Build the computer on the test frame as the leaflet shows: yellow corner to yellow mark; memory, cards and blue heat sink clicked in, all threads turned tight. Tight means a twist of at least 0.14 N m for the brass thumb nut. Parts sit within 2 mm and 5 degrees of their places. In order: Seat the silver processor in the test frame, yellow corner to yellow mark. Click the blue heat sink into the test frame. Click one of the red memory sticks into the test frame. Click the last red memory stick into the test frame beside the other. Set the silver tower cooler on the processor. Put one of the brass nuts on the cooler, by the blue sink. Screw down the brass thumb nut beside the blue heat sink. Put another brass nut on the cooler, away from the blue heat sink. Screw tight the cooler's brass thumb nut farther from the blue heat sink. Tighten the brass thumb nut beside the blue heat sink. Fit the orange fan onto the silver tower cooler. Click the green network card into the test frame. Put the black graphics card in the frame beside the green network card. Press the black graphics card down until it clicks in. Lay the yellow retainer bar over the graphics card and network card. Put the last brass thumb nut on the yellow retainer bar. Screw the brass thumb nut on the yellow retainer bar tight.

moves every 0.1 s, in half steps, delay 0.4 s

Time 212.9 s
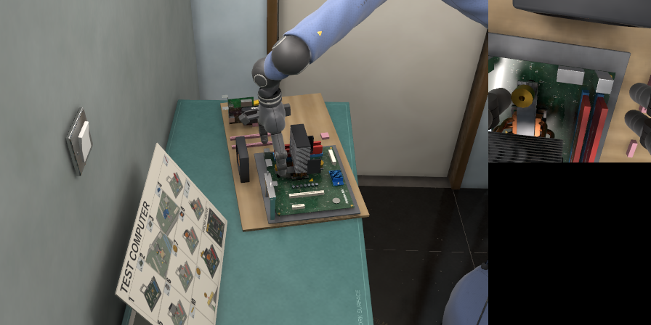C542 R517767557507600502480500598119t500429676i515570678m485570678e605652615

R442498498
R476498492t500506501
R514496473
R523494472t500501500
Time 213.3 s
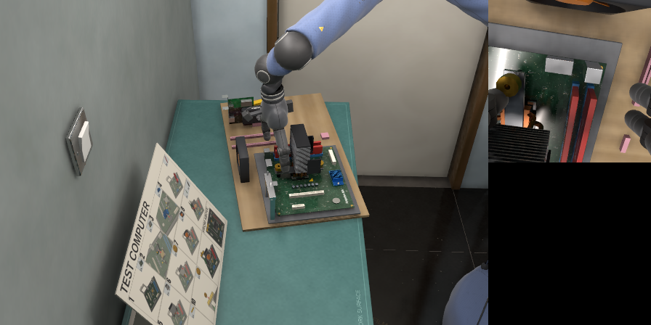C542 R514768558508600502478500598123t500424676i515570678m485570678e602655609

hold
hold
hold
hold
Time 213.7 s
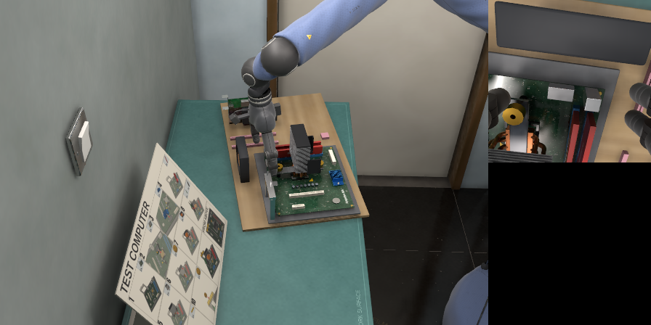C542 R510768556508600501480500598119t500429677i515570678m485570678e601656606

hold
R528496505
R551496515
R545496533
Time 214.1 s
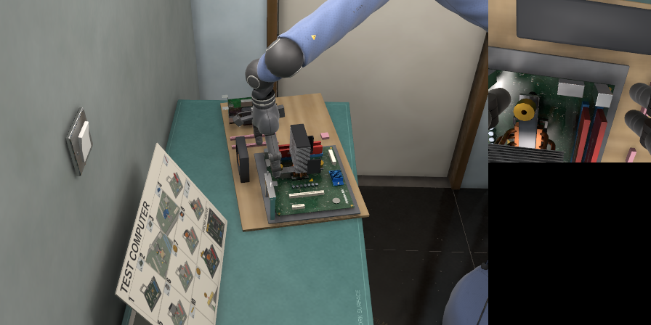C542 R511768555508600502480500598119t500428677i515570678m485570678e601656606

R522498538
R489498509
R462498478
R446498479
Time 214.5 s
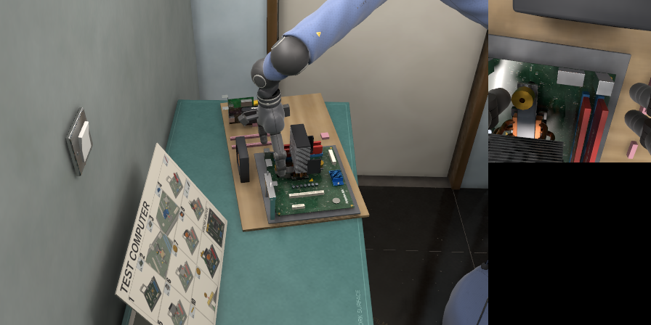C542 R517768557508600502480500598119t500428677i515570678m485570678e605653615

R444496499
R477498494t500505501
R518498476t500505501
R547494480t500501501
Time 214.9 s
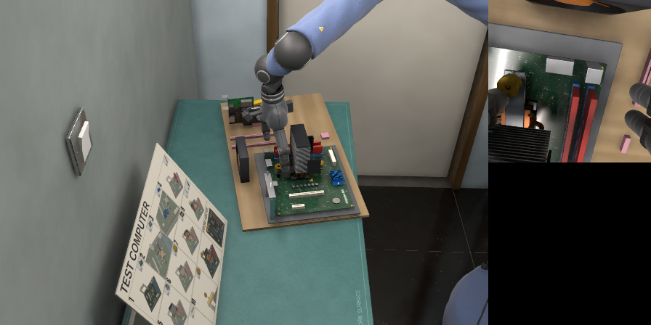C542 R515768558508600501479500598123t500425676i515570678m485570678e603654612

R558494502
R545498530t500499500
R519500538
R487498511
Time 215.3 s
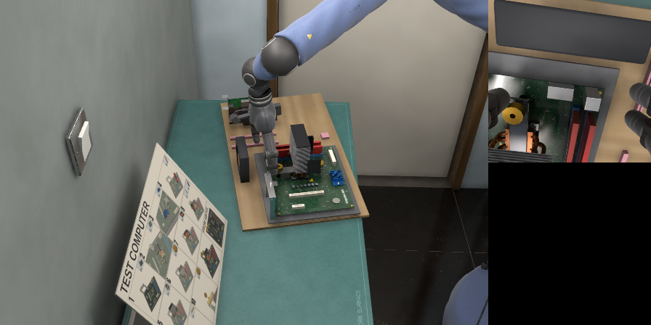C542 R511768556508600502479500598119t500429677i515570678m485570678e602655609

R463498476
R446498479
R442496498t500504500
R476498492
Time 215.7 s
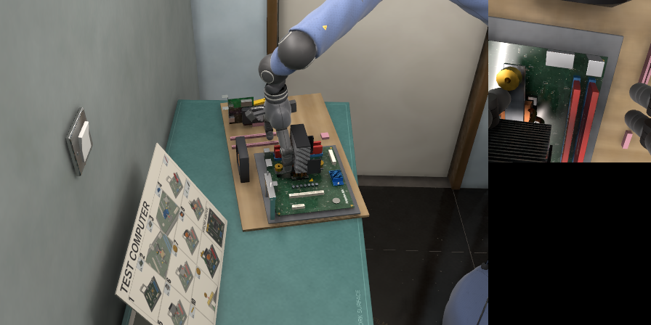C542 R518768561507600502480500598120t500428677i515570678m485570678e605653617

R518498476t500505501
R548494481t500501501
R559494503
R543498529t500499500
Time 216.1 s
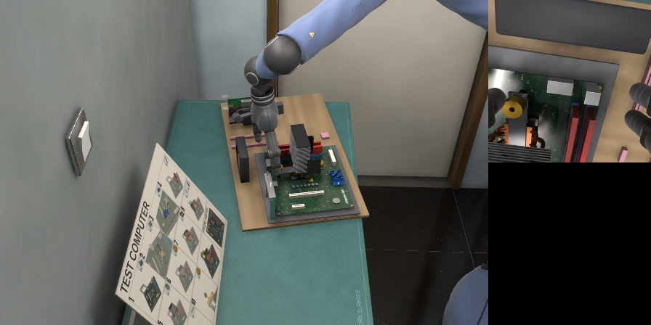C542 R509768558508600502479500598123t500425676i515570678m485570678e601656607

R519500538
R489498509
R463496476
R446498479
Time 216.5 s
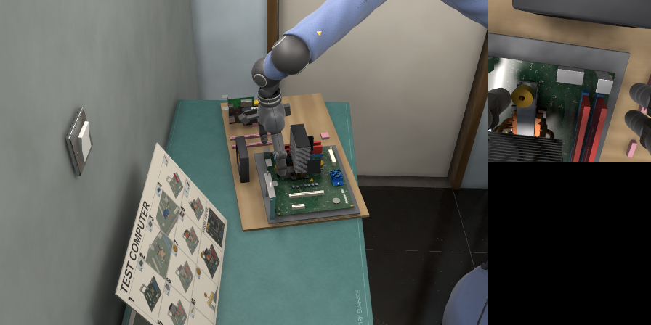C542 R517768557507600502480500598119t500428677i515570678m485570678e604653615

R441498500
R476498492t500505501
R518498476t500505501
R550494479t500501500
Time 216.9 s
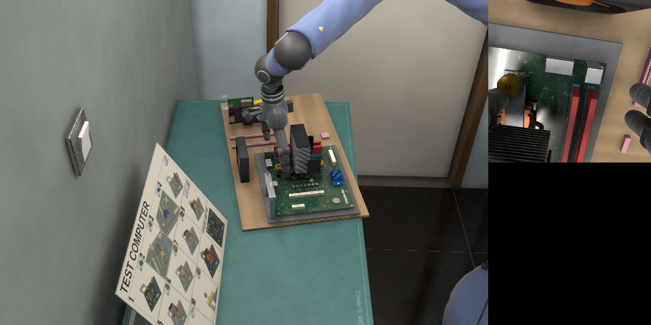C542 R514768557508600502478500598123t500425676i515570678m485570678e602655609

R559496503
R545496530
R519500538
R487498508
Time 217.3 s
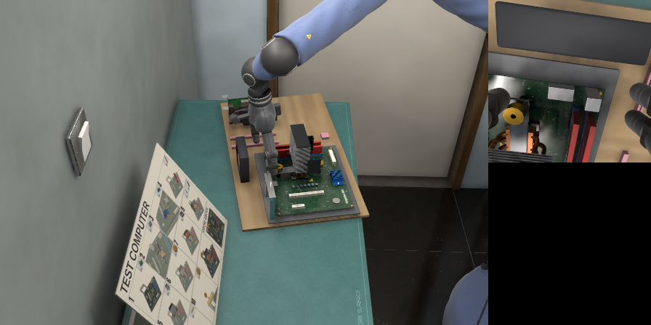C542 R510768556508600501480500598119t500428677i515570678m485570678e601656607

R462498478
R446498479
R444498499
R476498492t500506501
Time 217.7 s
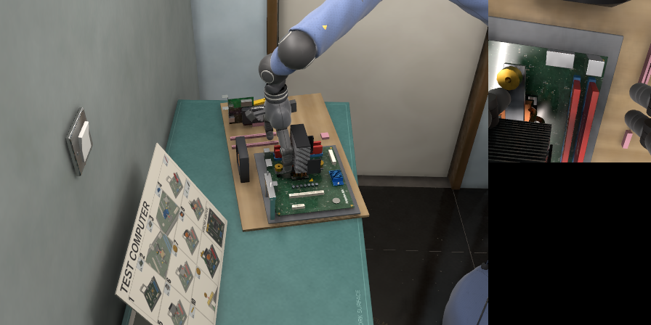C542 R518768561507600502480500598120t500428677i515570678m485570678e605653617

R518496476
R550494479t500501500
R559496503
R542498530
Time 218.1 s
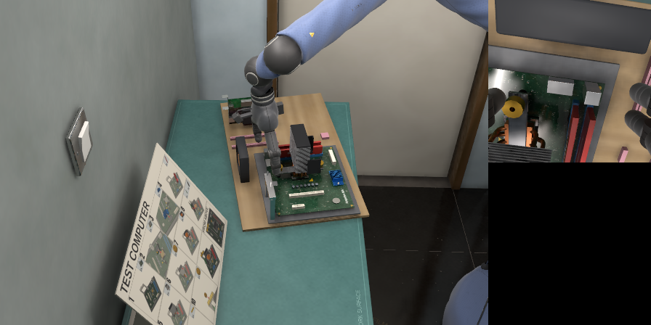C542 R509768558508600502479500598123t500425676i515570678m485570678e601656607

R519500538
R489498509
R463496476
R445496477
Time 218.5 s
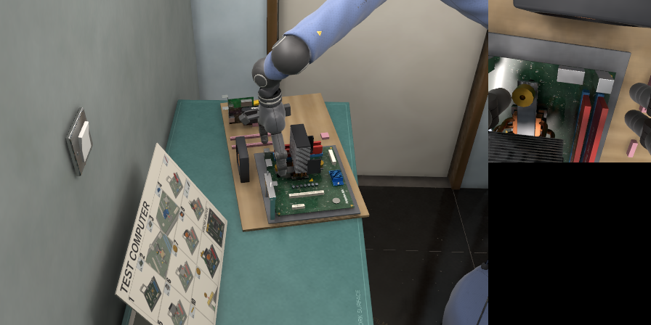C542 R517768557507600502480500598119t500428677i515570678m485570678e604653615

R439498503
R462500512t500505501
Rt500505501
R501494498t500501500
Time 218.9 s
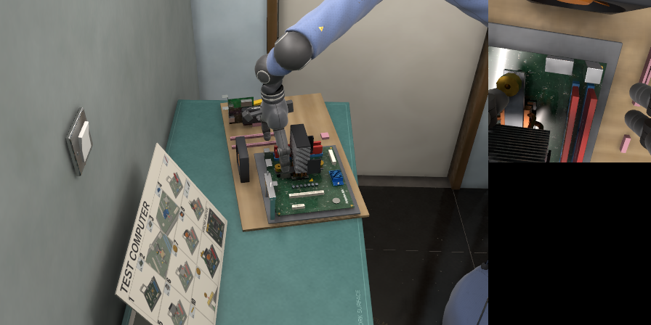C542 R514768557508600501478500598123t500425676i515570678m485570678e602655609

hold
R505498494t500499500
R515498479
R532498466
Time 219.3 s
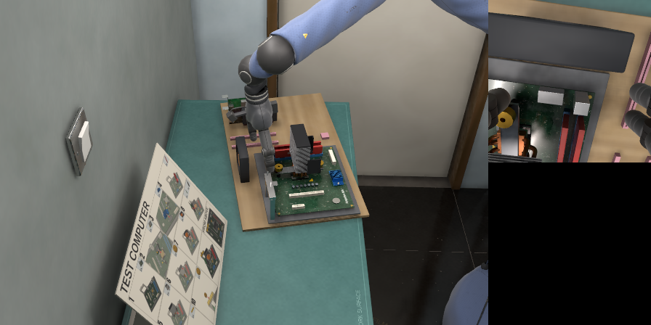C542 R507768560509600501480500598119t500429677i515570678m485570678e601657606

R550496479
R558496505
R544496532
R521500540
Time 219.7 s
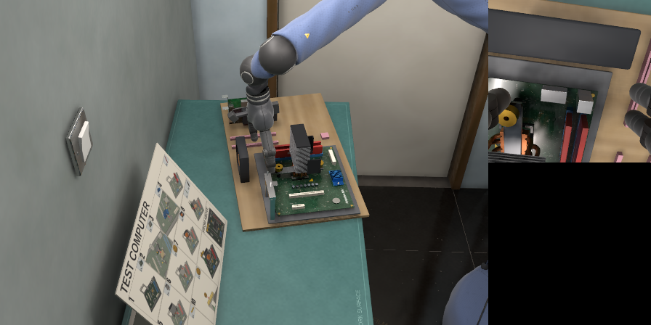C542 R508768558508600502480500598120t500428677i515570678m485570678e601657606

R487500511
R463498476
R446496476
R442496498
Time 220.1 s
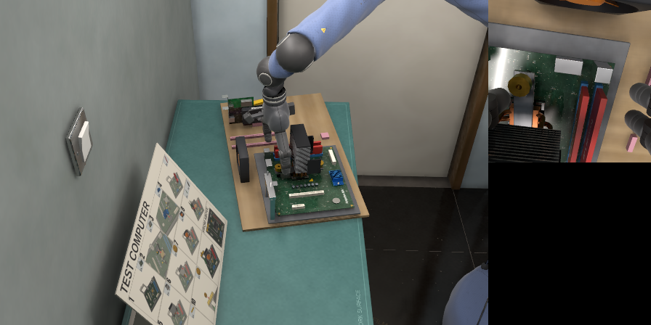C542 R518768558507600502480500598120t500428677i515570678m485570678e604653615

R476498495t500505501
R519498477t500504501
R548494481t500501500
R558496502
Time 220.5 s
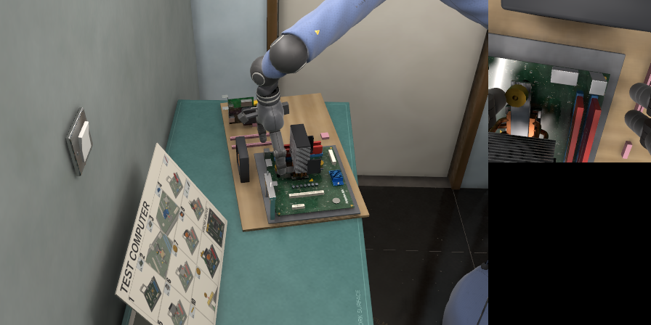C542 R512768557508600502479500598124t500424676i515570678m485570678e602655609

R545498530
R521500540
R487498511
R462496475
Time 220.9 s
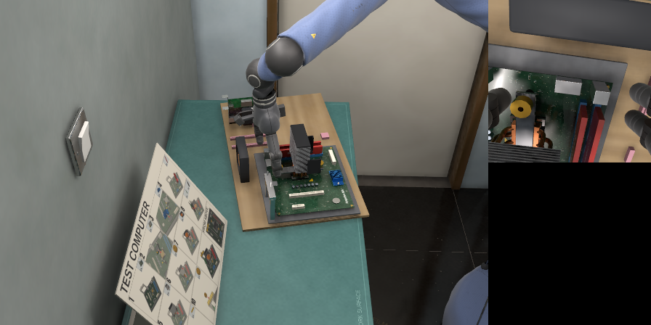C542 R513768556508600502479500598119t500429677i515570678m485570678e602655609

R446496476
R442498498
R476500495t500505501
R518498476t500505501
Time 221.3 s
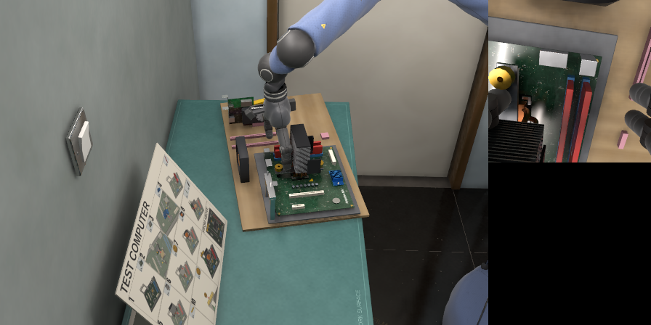C542 R517768560508600501479500598121t500426676i515570678m485570678e603654613

R550494479t500501500
R559494503
R544496532t500499500
R519500538
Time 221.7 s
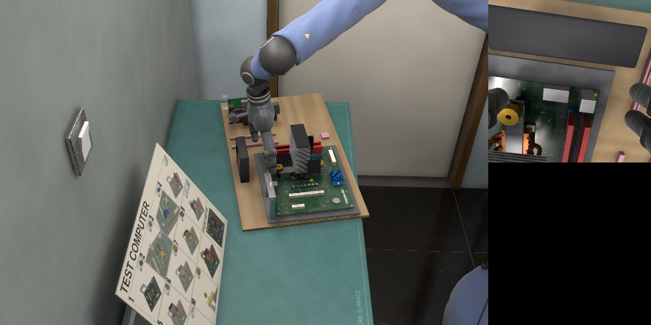C542 R509768557509600501479500598120t500428677i515570678m485570678e601657607

R487500508
R463498476
R446496476
R442496498
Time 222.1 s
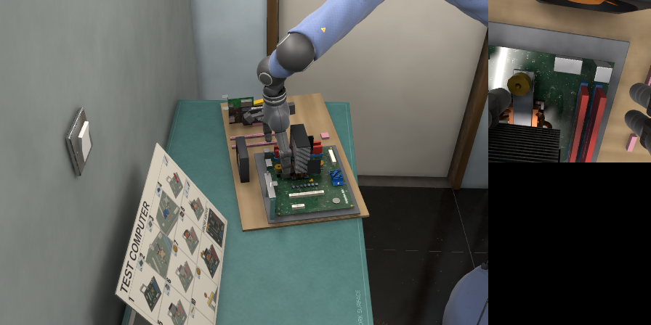C542 R518768560507600502480500598119t500428677i515570678m485570678e605653617

R476498495t500505501
R518498476
R550496479t500501500
R559496503
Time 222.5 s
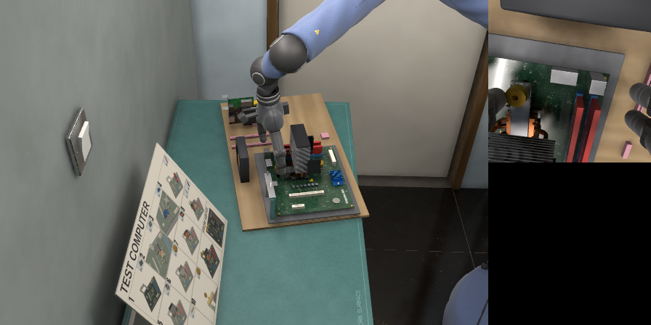C542 R510768558508600502479500598124t500424676i515570678m485570678e601657607

R544496532
R519498538
R489500509
R463498476
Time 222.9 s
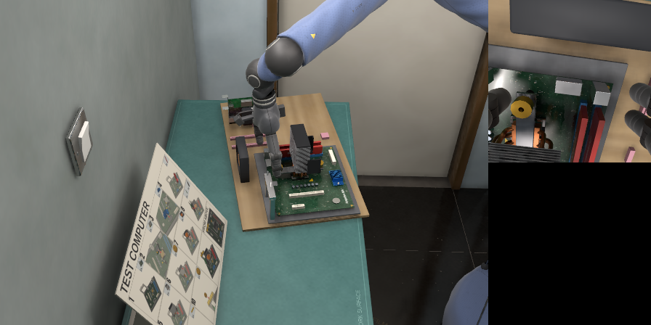C542 R514768556508600502480500598119t500429677i515570678m485570678e603654613

R445498477
R442496498
R477498494t500505501
R513496475t500505501
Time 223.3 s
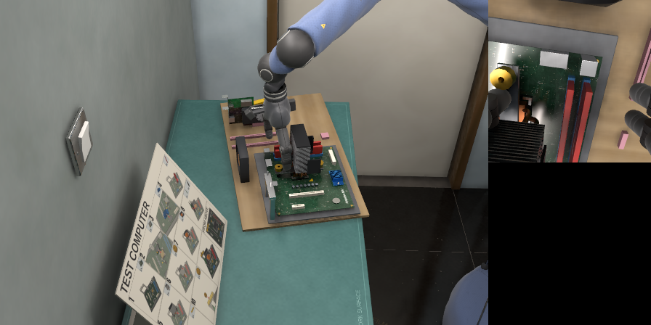C542 R517768560508600501479500598121t500427677i515570678m485570678e603655613

R521494474t500501500
R511496485
hold
Rt500499500
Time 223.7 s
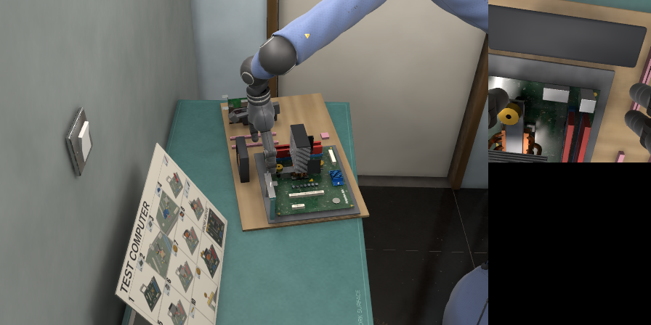C542 R509768557509600501480500598120t500428677i515570678m485570678e601657607

hold
hold
R530496507
R553496516
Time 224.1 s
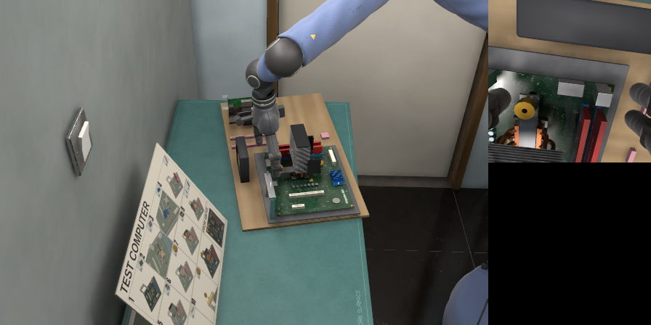C542 R511768555508600502480500598119t500429677i515570678m485570678e601657607

R547494534
R522496538
R489500509
R462500475
